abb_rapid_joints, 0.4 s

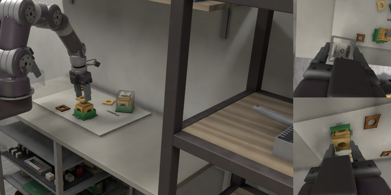R joints -22 19 72 47 -5 35 -155, 481 -35 109, 14 0 -99, -2 100 0, 51. L joints 7 -7 55 116 -20 -12 12, 387 214 180, 45 -2 -89, -3 -100 0, 76. Torso joints 821. Base. Camera -571 -1322 796, 70 61 -38, 67 -74 5
T_ROB_R: MoveAbsJ [-21.5,18.7,72.4,46.6,-5.0,34.6,-155.4], vmax, fine, tool0;
T_ROB_R: g_MoveTo 51.4;
T_ROB_L: MoveAbsJ [7.0,-7.1,55.4,116.3,-20.2,-11.8,11.9], vmax, fine, tool0;
T_ROB_L: g_MoveTo 75.8;
Set_torso [820.9];
Set_base [0.0,0.0,0.0];

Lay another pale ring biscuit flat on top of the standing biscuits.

T_ROB_R: MoveAbsJ [-21.4,22.0,71.9,45.0,-4.6,33.0,-157.6], vmax, fine, tool0;
T_ROB_R: g_MoveTo 48.9;
T_ROB_L: MoveAbsJ [7.0,-7.1,55.4,116.3,-20.3,-11.9,11.9], vmax, fine, tool0;
T_ROB_L: g_MoveTo 73.4;
Set_base [-0.1,-0.2,0.0];
